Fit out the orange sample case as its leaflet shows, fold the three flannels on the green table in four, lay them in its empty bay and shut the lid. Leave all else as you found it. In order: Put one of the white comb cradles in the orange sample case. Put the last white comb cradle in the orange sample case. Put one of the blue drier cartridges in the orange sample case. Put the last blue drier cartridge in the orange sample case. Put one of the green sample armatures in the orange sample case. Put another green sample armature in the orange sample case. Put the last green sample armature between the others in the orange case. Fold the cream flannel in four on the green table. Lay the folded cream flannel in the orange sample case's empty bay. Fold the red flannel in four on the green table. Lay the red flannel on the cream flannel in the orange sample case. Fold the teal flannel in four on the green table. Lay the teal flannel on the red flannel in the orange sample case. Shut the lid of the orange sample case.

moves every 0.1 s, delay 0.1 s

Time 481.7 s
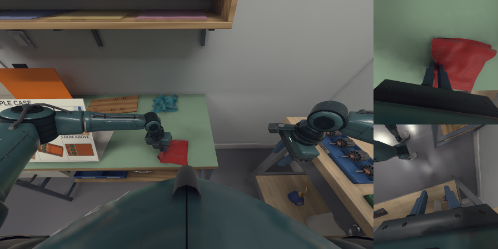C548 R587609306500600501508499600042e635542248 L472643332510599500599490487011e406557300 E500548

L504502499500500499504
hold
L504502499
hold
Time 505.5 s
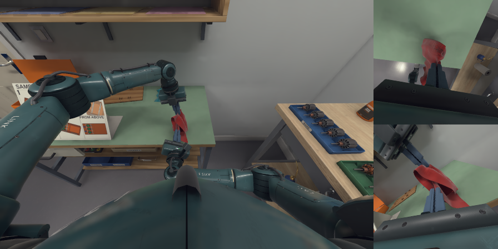C548 R490618346500507600594534498002e562601281 L490606363517598500598483500002e428544311 E500548

hold
hold
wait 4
R499495500499499496500
R499491500498498492500
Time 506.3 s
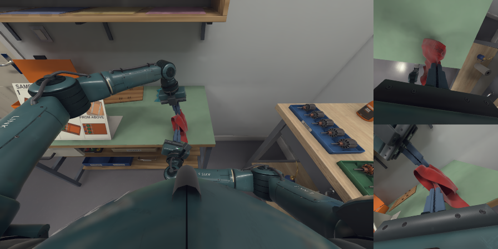C548 R490618346500507600594534498002e562601281 L491606363517598500598483500002e428544311 E500548

R499489500497498491500
R499490500497499491500
R499489500497499490500
R499490500497499490500
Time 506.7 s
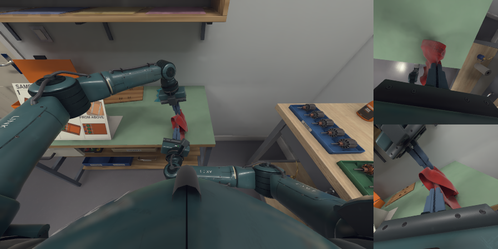C548 R489614346499510599597523499002e563599283 L490606363517598500598483500002e428544311 E500548

R500490500497499490500
R499490500497499491500
R499489500497498491500
R499490500497498491500e500493509
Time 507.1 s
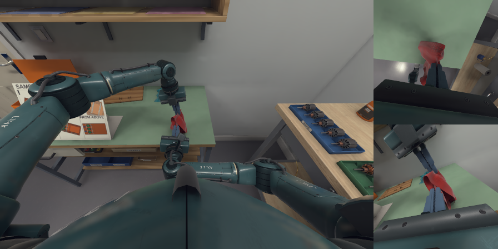C548 R489609346499516599600507500002e564597286 L490606363517598500598483500002e428544311 E500548

R500494500e500494507
R500498500500500498500
hold
R500500500
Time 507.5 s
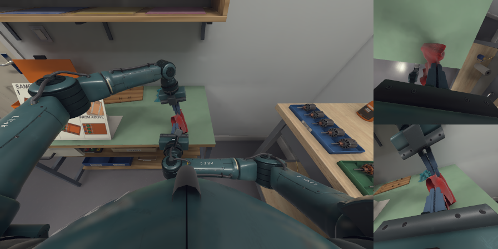C548 R489607346499517598600501501002e564595287 L491606363517598500598483500002e428544311 E500548

hold
hold
hold
hold
